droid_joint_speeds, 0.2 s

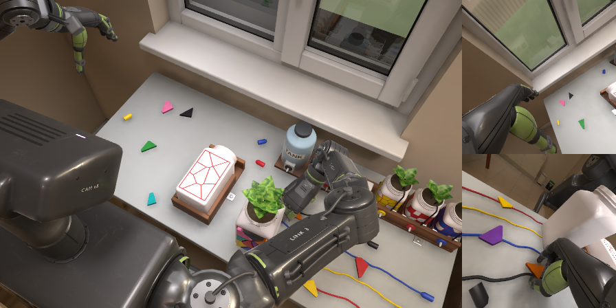R joints 80 31 -125 56 -48 82 34, 436 -265 15, -1 1 -100, -93 36 2, 20, tips 15 23 124, 15 71 125, 6 44 74, -10 40 66, -21 39 60. L joints 96 70 -58 123 83 -98 49, 411 289 423, 0 0 -100, -100 0 0, 96, tips 15 12 123, 21 -106 124, 4 -106 125, -13 -107 122, -28 -104 102. Torso joints 447. Base. Camera -13 -288 1032, 45 24 -86, 46 -89 0

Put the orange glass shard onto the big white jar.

[-0.01, -0.01, 0.00, -0.02, 0.00, 0.00, -0.01, 0.85, 0.001, 0.018, 0.000, 0.001, -0.021, 0.000, 0.000, 0.000, 0.000, 0.000, 0.000, 0.000, 0.000, 0.000, 0.000, 0.00, 0.00, 0.00, 0.00, 0.00, 0.00, 0.00, 0.00, 0.000, 0.000, 0.000, 0.000, 0.000, 0.000, 0.000, 0.000, 0.000, 0.000, 0.000, 0.000, 0.000, 0.000, 0.000, 0.000, 0.000, 0.000, 0.00]
